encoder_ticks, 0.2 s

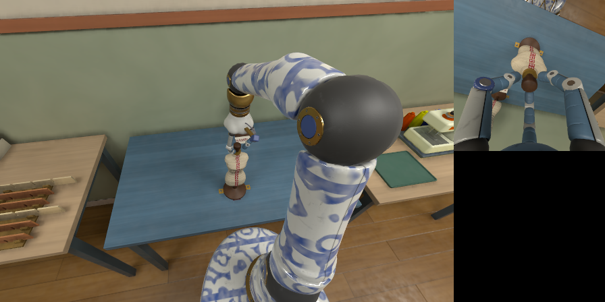R joints 16 11 23 106 -5 64 -70, 462 33 307, 0 0 -100, 19 98 0, 34, tips 0 -25 147, 22 13 147, -22 13 147. Torso joints 542. Base. Camera 17 139 803, 65 -10 -76, -15 -99 0
2229,2173,2312,3250,1994,2779,1253,34,0,-25,147,22,13,147,-22,13,147,542,0,0,2048

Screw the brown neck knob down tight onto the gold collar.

2256,2176,2344,3248,1987,2781,968,34,0,-26,147,22,13,147,-22,13,147,542,0,0,2048
